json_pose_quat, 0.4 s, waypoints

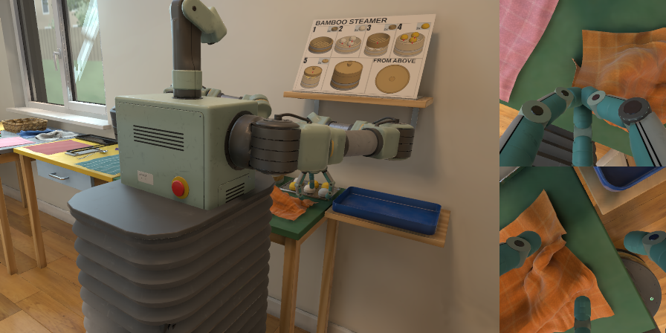R 519 -121 73, 18 -2 -98, -85 -51 -15, 83, tips 0 -50 147, 43 25 147, -43 25 146. L 488 97 111, 0 0 -100, 87 -49 0, 0, tips 0 5 147, 3 -4 148, -11 -6 147. Base. Camera -543 -534 484, 81 52 -28, 55 -84 3
{"right": {"position": [0.519, -0.121, 0.073], "rotation": [0.037, -0.865, 0.494, -0.085], "gripper": 0.083, "thumb": [0.000, -0.050, 0.147], "index": [0.043, 0.025, 0.147], "middle": [-0.043, 0.025, 0.146]}, "left": {"position": [0.488, 0.097, 0.111], "rotation": [0.001, -0.862, -0.507, 0.002], "gripper": 0.000, "thumb": [0.000, 0.005, 0.147], "index": [0.003, -0.004, 0.148], "middle": [-0.011, -0.006, 0.147]}, "base": [0.000, 0.000, 0.000]}

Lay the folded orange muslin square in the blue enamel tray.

{"right": {"position": [0.510, -0.105, 0.050], "rotation": [0.041, -0.860, 0.493, -0.128], "gripper": 0.084, "middle": [-0.044, 0.025, 0.146]}, "left": {"position": [0.481, 0.100, 0.088], "gripper": 0.048, "thumb": [0.000, -0.026, 0.123], "index": [-0.034, 0.020, 0.109], "middle": [0.027, 0.015, 0.113]}}
